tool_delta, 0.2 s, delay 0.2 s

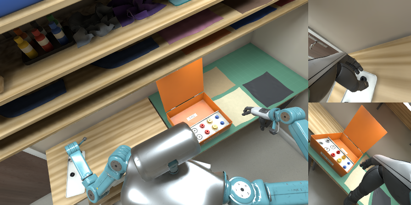R 396 915 428, 0 100 0, -55 0 83, 96, tips 15 -12 123, 21 106 124, 4 106 125. L -718 1098 373, 1 100 0, 93 -1 -36, 34, tips 15 -22 125, 21 -71 126, 4 -72 126. Base. Camera 1178, -13 83 55, 99 16 0

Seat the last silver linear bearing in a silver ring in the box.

R500500500500500500500 L441449513501499485501t500500500i500500500m500500500
